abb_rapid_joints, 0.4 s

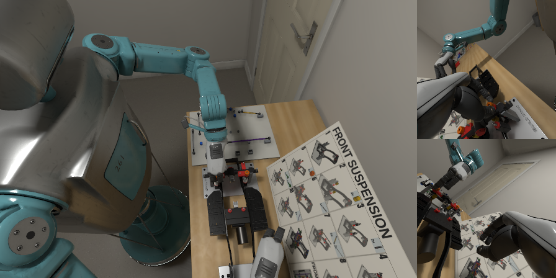R joints 29 31 -2 98 88 -70 -59, 528 -206 146, 35 44 -82, 29 78 55, 12, tips 15 33 124, 21 60 125, 4 60 125. L joints 69 29 -72 115 70 -64 -1, 384 -16 112, 1 -3 -100, -14 99 -3, 1, tips 14 -34 124, 21 -56 125, 7 -45 69. Torso joints 323. Base. Camera 405 -289 732, -6 55 -83, 100 3 -6
T_ROB_R: MoveAbsJ [28.6,30.9,-2.0,98.0,88.0,-70.5,-58.7], vmax, fine, tool0;
T_ROB_R: g_MoveTo 12.1;
T_ROB_R: Set_thumb [14.8,32.8,124.3];
T_ROB_R: Set_index [21.5,59.7,125.1];
T_ROB_R: Set_middle [4.1,60.1,125.0];
T_ROB_L: MoveAbsJ [68.9,28.6,-72.4,115.2,69.9,-64.3,-1.3], vmax, fine, tool0;
T_ROB_L: g_MoveTo 1.4;
T_ROB_L: Set_thumb [14.0,-34.1,124.4];
T_ROB_L: Set_index [20.9,-56.2,124.9];
T_ROB_L: Set_middle [6.6,-44.9,69.4];
Set_torso [323.2];
Set_base [0.0,0.0,0.0];

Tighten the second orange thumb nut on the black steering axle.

T_ROB_R: MoveAbsJ [28.6,30.9,-2.0,98.0,88.0,-70.4,-58.6], vmax, fine, tool0;
T_ROB_R: g_MoveTo 11.9;
T_ROB_R: Set_thumb [15.0,32.9,123.8];
T_ROB_R: Set_index [21.5,59.9,125.2];
T_ROB_R: Set_middle [4.1,60.3,125.1];
T_ROB_L: MoveAbsJ [68.9,28.5,-72.4,115.1,69.9,-64.2,-1.5], vmax, fine, tool0;
T_ROB_L: g_MoveTo 4.5;
T_ROB_L: Set_thumb [5.7,-32.1,123.7];
T_ROB_L: Set_index [25.5,-60.2,124.9];
T_ROB_L: Set_middle [6.5,-44.8,69.0];
Set_base [0.1,0.1,0.0];
